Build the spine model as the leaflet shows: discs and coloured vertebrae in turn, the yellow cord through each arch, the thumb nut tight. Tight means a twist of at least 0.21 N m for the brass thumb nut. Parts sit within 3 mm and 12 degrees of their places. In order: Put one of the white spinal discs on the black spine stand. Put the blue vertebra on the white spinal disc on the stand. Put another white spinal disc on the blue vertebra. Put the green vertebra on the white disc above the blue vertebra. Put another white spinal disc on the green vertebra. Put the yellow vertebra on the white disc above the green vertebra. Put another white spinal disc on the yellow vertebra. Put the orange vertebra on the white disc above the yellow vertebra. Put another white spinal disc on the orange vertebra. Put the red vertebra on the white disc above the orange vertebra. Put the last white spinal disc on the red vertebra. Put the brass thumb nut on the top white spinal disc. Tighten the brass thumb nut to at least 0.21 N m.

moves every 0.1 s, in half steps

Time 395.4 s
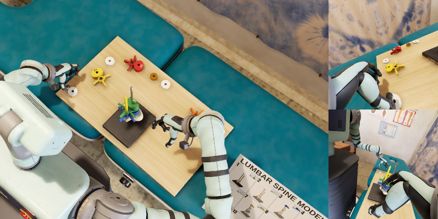C567 R502834366462588473442499581039t513504605i513575605m505536563e537819292 L422886438534592481452500412030t513491592i513432591m506463562e331852389

R502484451 L491546484496494491500
R500488471 L494526489
R502492487 L495510495
R499496494 L498502498500500498500
L500498500
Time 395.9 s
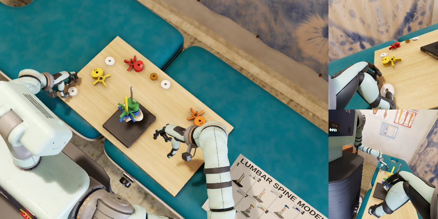C567 R503832359461588472442500581039t513504605i513575605m505536563e537816284 L421894435539590481454501411030t513490591i513431591m505463563e330853383

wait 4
R498498500
hold
hold
L498508498
L495520497
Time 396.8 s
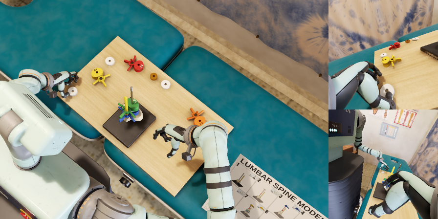C567 R503832359461588472441500581039t513504605i513575605m505536563e537816284 L421895435539590480454501411030t513490591i513431591m505463563e330853383

L495526497
L498526498t500499500
L500522498t500498500i500502500m500500498
L500514498t500499500i500501500m500500499
L498512500i500501500
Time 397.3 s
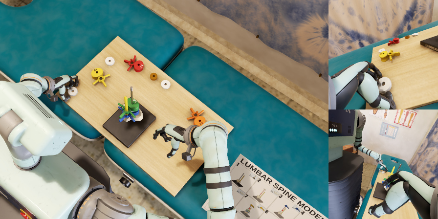C567 R503832359461588472441500581039t513504605i513575605m505536563e537816284 L421901435539590480454501411028t513489591i513432591m505463562e331854382

L498510500m500500501
L498506498
Lt499500500
hold
Lt499495500i500505500
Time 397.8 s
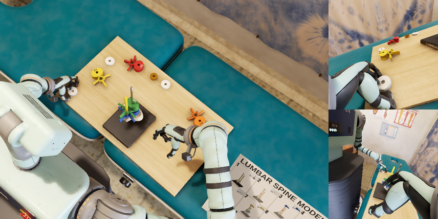C567 R503832359461588472441500581039t513504605i513575605m505536563e537816284 L421903435539590480454500411027t514488590i513433591m505463563e332854382

R498496500
hold
Li501505500
Li501505500
hold
L500502502t499499500i500501500m500500499
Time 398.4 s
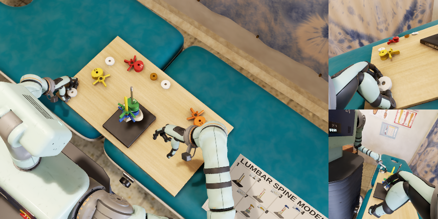C567 R503832359461588472441500581039t513504605i513575605m505536563e537816285 L421903435539590480454500411022t514487590i514439591m505463563e332854382

Lm500500498
Lm500500497
Lt499498500i500501500
Lm500500498
hold
hold
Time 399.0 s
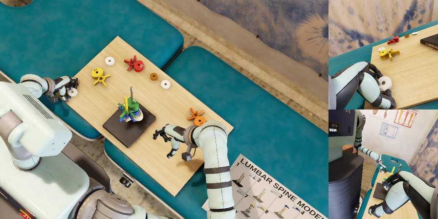C567 R503832359461588472441500581039t513504605i513575605m505536563e537816285 L421903435539590480454501411022t515486590i514439591m505463559e332854382

L500500500
L500496500
L500488502
L500478500500500500500
L500462498500502500500
L501446496500508500500
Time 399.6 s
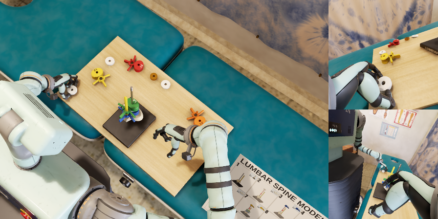C567 R503832359461588472441500581039t513504605i513575605m505536563e537816285 L421897435539590480453500412022t514485591i514439592m505463559e331854383

L507426495500516500500
L513410495500524500500
L521402492500532500500
L526398489500540500500
L532398485498542498500
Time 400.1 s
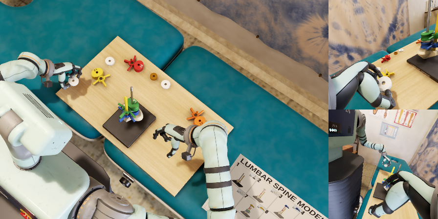C567 R503832359461588472441500581039t513504605i513575605m505536563e537816285 L426872432531590471430501428022t514485591i514439592m505463559e327844401

L537398482498542498500e520446600
L543400479500544500500e536448597
L548404476500546500500e549448594
L554408473498546500500e565452589
L559410470498546498500e580458582
